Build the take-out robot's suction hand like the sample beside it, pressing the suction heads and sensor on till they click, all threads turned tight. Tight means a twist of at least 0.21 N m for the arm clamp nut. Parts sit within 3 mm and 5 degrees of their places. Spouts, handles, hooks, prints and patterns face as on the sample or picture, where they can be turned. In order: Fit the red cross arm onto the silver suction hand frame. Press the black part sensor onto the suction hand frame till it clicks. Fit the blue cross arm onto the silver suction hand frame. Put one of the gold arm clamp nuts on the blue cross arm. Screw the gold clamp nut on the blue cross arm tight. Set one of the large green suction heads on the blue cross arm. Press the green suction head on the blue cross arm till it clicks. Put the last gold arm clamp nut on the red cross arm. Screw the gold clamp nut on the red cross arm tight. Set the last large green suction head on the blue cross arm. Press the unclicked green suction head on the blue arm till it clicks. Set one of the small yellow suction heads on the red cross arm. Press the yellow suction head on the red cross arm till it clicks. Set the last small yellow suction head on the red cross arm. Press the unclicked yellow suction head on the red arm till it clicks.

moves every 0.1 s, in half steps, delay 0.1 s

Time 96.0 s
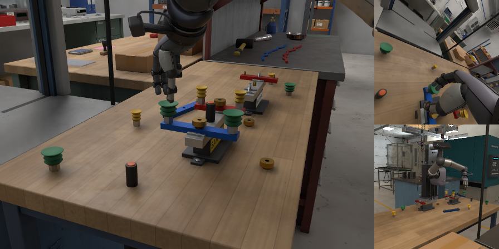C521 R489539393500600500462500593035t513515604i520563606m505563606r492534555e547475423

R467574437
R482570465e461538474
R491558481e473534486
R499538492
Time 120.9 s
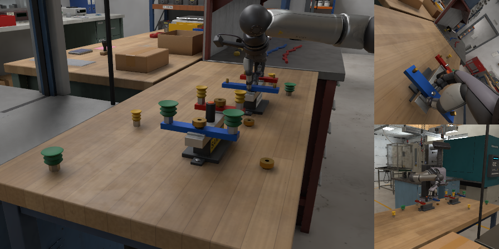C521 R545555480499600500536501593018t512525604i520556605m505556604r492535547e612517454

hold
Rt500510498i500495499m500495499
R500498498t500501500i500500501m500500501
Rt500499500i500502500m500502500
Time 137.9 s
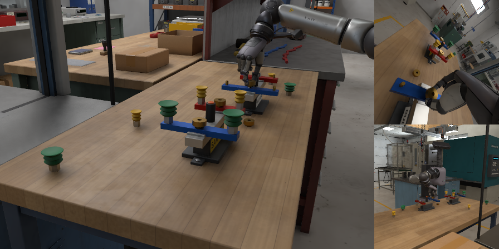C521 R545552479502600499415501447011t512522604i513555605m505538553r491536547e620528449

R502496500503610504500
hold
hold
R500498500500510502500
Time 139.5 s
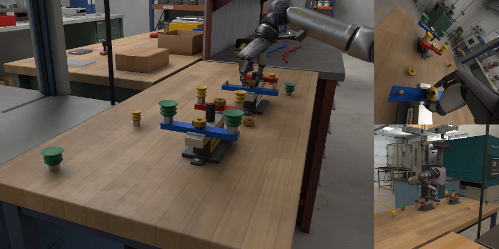C521 R545552480502600499425501434019t513518604i512561605m505538553r491536547e614519453

R500494502501354504500m500499506r501498507
R498492502501354504500m500500505
R494494499498354502500m500500502r500500504
R491496495498352502500m500500502
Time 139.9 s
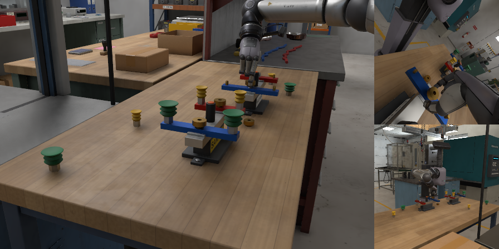C521 R545552480501600501495501400019t513517604i512562605m505536560r492534554e595498455

R493498493498352500500m500500502
R495498495498352500500e440458482
R497498496498352500500e458446479
R499496496498352500500
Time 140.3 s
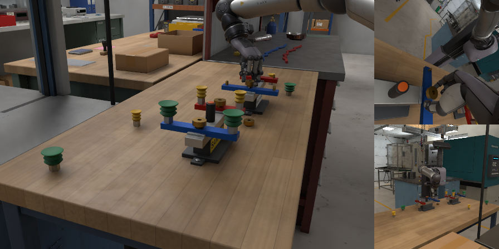C521 R544552480500600500576501435019t513517604i512562605m505536562r492534555e583491453

R501496496500352498500
R503496495500352498500
R502498498500352500500
R499498496500358500500
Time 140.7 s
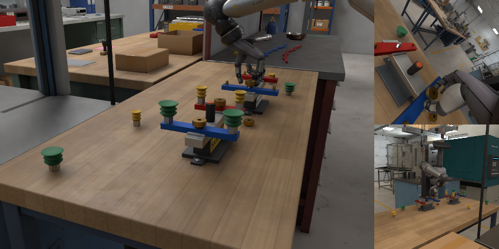C521 R544552480500600500600500501019t513517604i512562605m505536562r492534555e587486451

R499498494500386500500
R497498494500418500500
R497498496500444500500
R497498496500458500500
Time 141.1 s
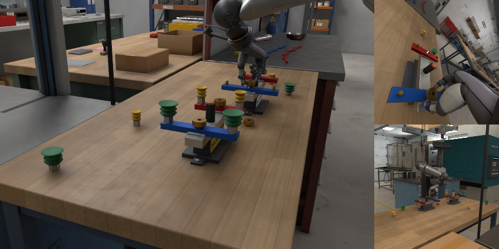C521 R544551479500600499582500558019t513517604i512562605m505536562r492534555e596487452

R500498498500462500500
R502498498500464500500
R499500496500462500500e538546510
R497500496500458500500e548622518
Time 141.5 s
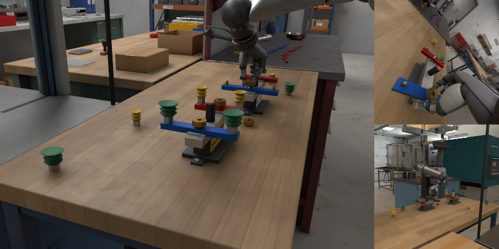C521 R544551479500600499565501576019t513517604i512562605m505536562r492534555e602490453

R497500496500448500500
R500500498500440502500e553700499
R504498499500434502500e550660483
R508498499502422500500e558612472
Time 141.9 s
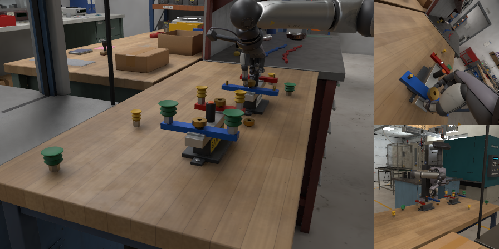C521 R543552479500600498542502591020t513517604i512563605m505536562r492534555e610517454

R510498500502400500500i501499500e572588461
R508498501502378500500e583584449
R509496503502364502500
R509494503504356501500
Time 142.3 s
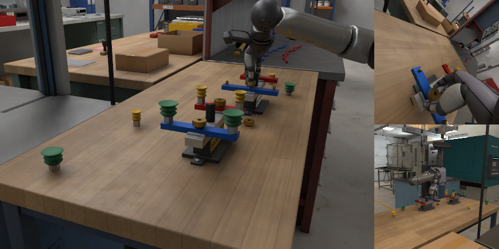C521 R544552479500600497487503599019t513517604i513562605m505536562r492534555e621531447

R507496503504354501500e549554453
R504496501505370503500
R500496502505412503500
hold
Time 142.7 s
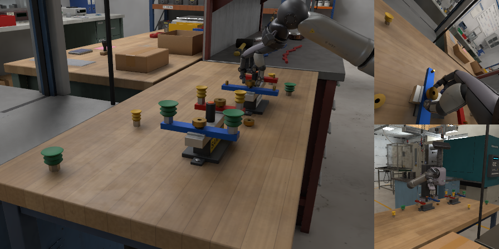C521 R545552479501600498423502564019t513517604i513562605m505536562r492534555e627538442

R498498498502480502500
hold
hold
hold
